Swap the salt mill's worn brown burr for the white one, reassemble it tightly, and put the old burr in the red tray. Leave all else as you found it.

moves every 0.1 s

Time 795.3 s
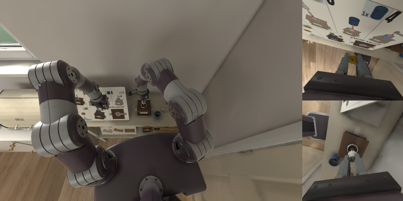C559 R486690364500600500449500586019e508577327 L419679343500600500600500510025e431563306

R501510499
R501521499
R501526499
R501525499
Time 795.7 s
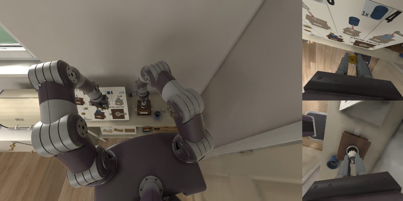C559 R486697364500600500449500586019e507583329 L419679343500600500600500510025e431563306

R501519499
R501512499
R501505499
hold
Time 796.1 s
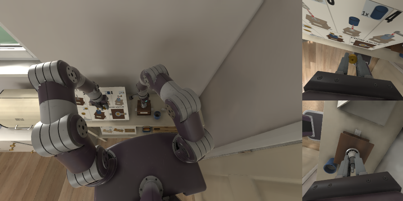C559 R486703364500600500449500586019e506588331 L419679343500600500600500510025e431563306

hold
hold
R501502499500500500522
hold
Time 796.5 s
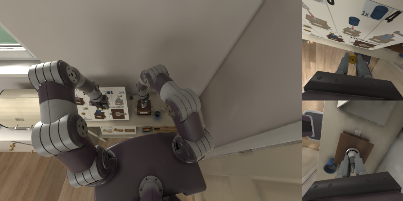C559 R486703364500600500449500586027e506588331 L419679343500600500600500510025e431563306

R501501499
hold
R501492499
R501482499
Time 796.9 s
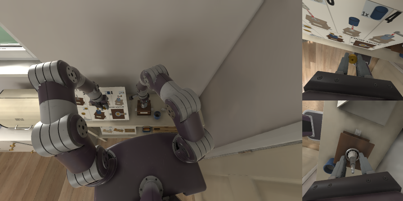C559 R486703364500600500449500586041e506587330 L419679343500600500600500510025e431563306

R500470499
R500461499
R508459494499503500500
R522464485499508500500
